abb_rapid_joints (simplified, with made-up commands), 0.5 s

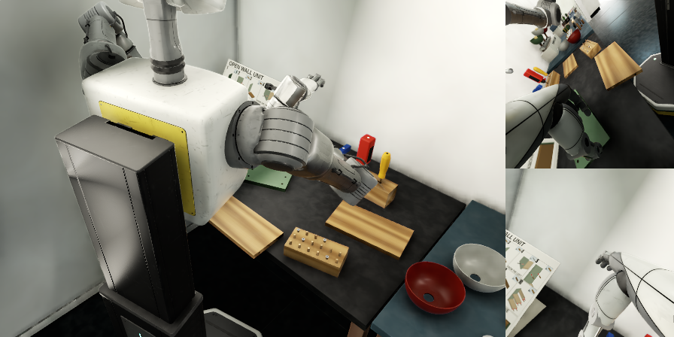R joints 41 22 -51 107 -8 -81 76, 697 -26 1059, 43 16 -89, 90 -13 41, 104, tips 6 -36 117, 25 138 116, 7 138 116, -12 139 112. L joints 79 68 -130 109 -20 8 63, 480 243 877, 14 8 -99, 3 100 8, 36, tips 13 -14 134, 16 -86 135, 7 -47 80, -11 -44 72. Torso joints 822. Base. Camera -492 -500 1736, 69 39 -61, 50 -87 0
T_ROB_R: MoveAbsJ [41.4,22.3,-50.6,107.2,-7.6,-80.6,75.9], v10, fine, tool0;
T_ROB_R: g_MoveTo 103.7;
T_ROB_R: Set_thumb [6.0,-36.3,116.6];
T_ROB_R: Set_index [24.8,138.2,115.6];
T_ROB_R: Set_middle [6.7,138.4,116.3];
T_ROB_R: Set_ring [-11.7,139.1,112.0];
T_ROB_L: MoveAbsJ [79.0,67.6,-130.2,108.9,-19.8,8.0,63.3], v10, fine, tool0;
T_ROB_L: g_MoveTo 36.5;
T_ROB_L: Set_thumb [12.5,-13.7,134.1];
T_ROB_L: Set_index [16.4,-85.7,135.5];
T_ROB_L: Set_middle [6.6,-47.0,80.4];
T_ROB_L: Set_ring [-10.7,-43.8,72.0];
Set_torso [822.0];
Set_base [0.0,0.0,0.0];

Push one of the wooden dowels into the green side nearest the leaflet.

T_ROB_R: MoveAbsJ [41.5,22.2,-50.7,107.2,-7.7,-80.6,75.9], v10, fine, tool0;
T_ROB_R: Set_thumb [6.0,-37.0,115.8];
T_ROB_R: Set_index [24.7,138.0,116.1];
T_ROB_R: Set_middle [6.7,137.7,116.9];
T_ROB_L: MoveAbsJ [72.1,62.3,-132.5,123.6,-21.5,-16.4,67.6], v300, fine, tool0;
T_ROB_L: g_MoveTo 12.5;
T_ROB_L: Set_thumb [15.9,-30.1,134.1];
T_ROB_L: Set_index [16.6,-69.2,135.6];
T_ROB_L: Set_middle [6.8,-47.1,81.2];
T_ROB_L: Set_ring [-10.7,-43.8,71.9];
